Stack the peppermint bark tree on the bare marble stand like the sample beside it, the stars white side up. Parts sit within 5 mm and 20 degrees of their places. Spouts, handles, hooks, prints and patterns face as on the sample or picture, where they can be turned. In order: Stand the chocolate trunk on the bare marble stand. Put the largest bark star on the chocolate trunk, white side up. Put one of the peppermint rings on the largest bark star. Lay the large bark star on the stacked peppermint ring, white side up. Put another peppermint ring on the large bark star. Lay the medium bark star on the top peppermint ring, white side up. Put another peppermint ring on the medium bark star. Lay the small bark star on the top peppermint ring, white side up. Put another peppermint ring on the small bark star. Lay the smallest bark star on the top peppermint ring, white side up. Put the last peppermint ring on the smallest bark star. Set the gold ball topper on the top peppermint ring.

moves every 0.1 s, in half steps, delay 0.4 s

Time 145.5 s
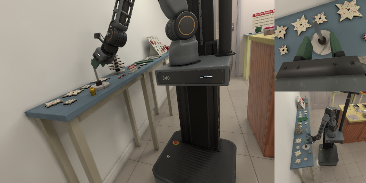C519 R445516431428553545553499585044e527419417

R539414501
R525442499
R513468500
hold
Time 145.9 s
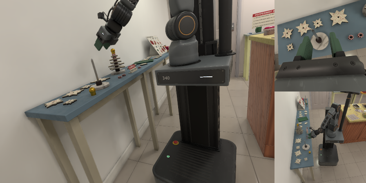C519 R457493432428553545553500585044e555414422

hold
hold
hold
R500506500e500506500
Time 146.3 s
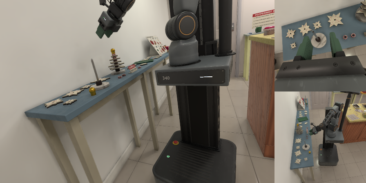C519 R462483432428553545553499585044e570416425

R500520500e500520500
R500536500e500536500
R500550500e498544499
R500554500e496544499
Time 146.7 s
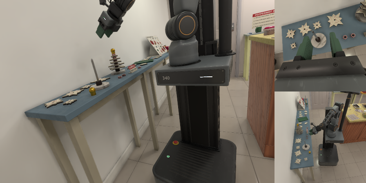C519 R462482432428553545553499585044e571416425

R500550500e496542499
R500544500e500542500
R500542500e500542500
R500540500e502542501
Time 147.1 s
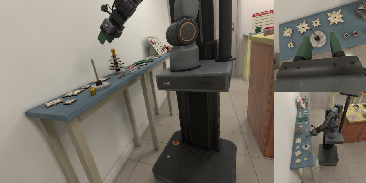C519 R462491432428553545553499585044e570422425

R500536500e504544501
R500524500e508540502
hold
hold
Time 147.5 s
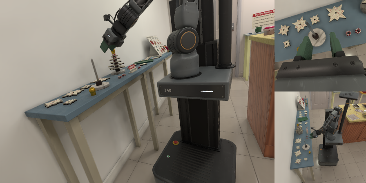C519 R462500432428553545553499585044e570431425

hold
hold
hold
R499500504499500498540
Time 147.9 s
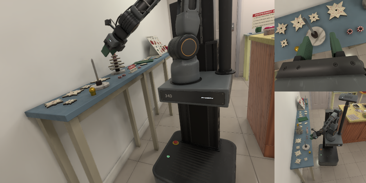C519 R462504432428553545553499585044e571439425

R494502513497504497540
R482514538492512493540
R470530564487522488540
R460542578484526485537
R455548578483528487500
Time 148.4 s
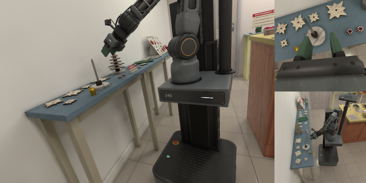C519 R462505432429554545553499585044e571438425

R452550575483528487500
R449552572484528485500
R444554569484528485500
R443554564484526485500
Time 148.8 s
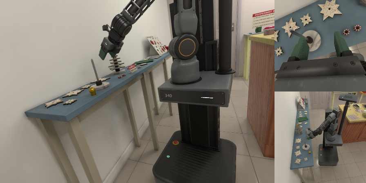C519 R457509442437561548562501579063e560437422

R440554559483526487500
R439554557483528487500
R439556549485526487500
R449552539487522488500
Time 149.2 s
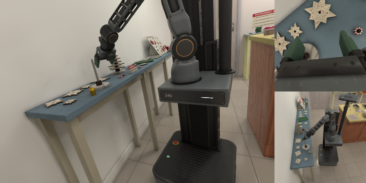C519 R446521459457575551578503562086e538438424

R467538526492514491500
R484522512495508496500
R495508503
R498502499500500500500
